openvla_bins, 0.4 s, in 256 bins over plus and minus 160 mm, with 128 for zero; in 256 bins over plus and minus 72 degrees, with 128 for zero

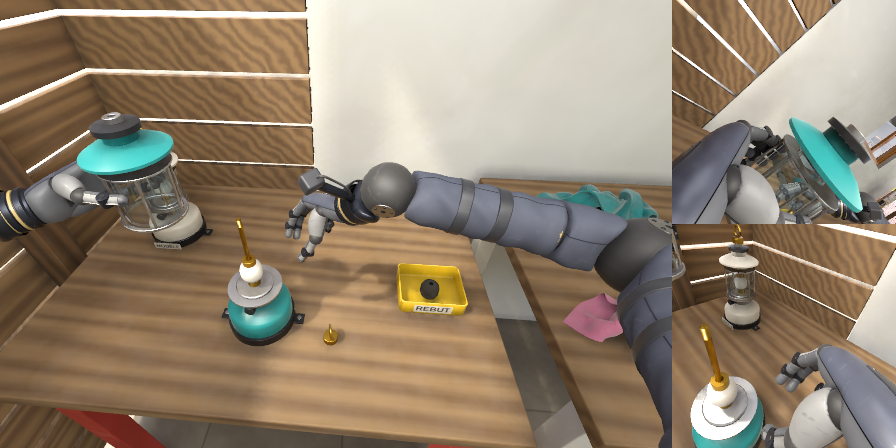R -68 35 582, -46 76 46, -35 -63 69, 46, tips 15 17 125, 24 78 126, 6 77 126, -10 40 66, -21 39 59. L -290 -63 467, 100 7 -7, -10 70 -71, 73, tips 15 -3 124, 21 -91 126, 4 -90 126, -13 -89 122, -28 -92 108. Base. Head -9 41. Camera 1368, 0 -75 -66

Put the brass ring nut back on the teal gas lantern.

140 149 130 137 114 106 112 128 129 128 128 126 127 128 126 128 128 128 128 128 128 128 193 128 128 128 128 128 154 128 128 128 128 128 128 128 128 128 128 128 128 128 127 128 128 128 128 128 128
